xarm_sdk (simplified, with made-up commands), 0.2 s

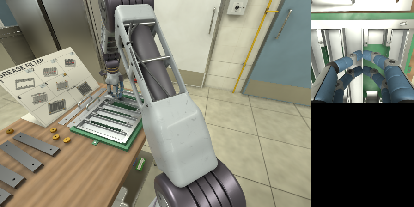R 897 -222 66, 3 2 -100, 39 -92 -1, 0, tips 19 -5 146, 18 7 146, -18 6 145, -18 -6 145. Base. Camera 277 126 535, 53 -58 -62, -74 -67 0
arm.set_servo_cartesian([897.4, -222.4, 66.0, -179.6, -2.3, 22.7])
arm.set_gripper_position(0)
arm.move_thumb(18.7, -5.1, 145.6)
arm.move_index(18.4, 6.7, 145.5)
arm.move_middle(-18.4, 5.7, 145.5)
arm.move_ring(-18.4, -6.2, 145.5)
base.move(0.0, 0.0, 0.0)

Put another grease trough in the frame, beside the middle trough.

arm.set_servo_cartesian([896.8, -223.1, 61.0, -179.7, -2.9, 23.1])
arm.set_gripper_position(4)
arm.move_thumb(18.6, 26.8, 122.4)
arm.move_index(18.4, -37.3, 108.2)
arm.move_middle(-18.4, -37.1, 109.7)
arm.move_ring(-18.4, 36.6, 109.3)
base.move(0.0, -0.1, 0.0)
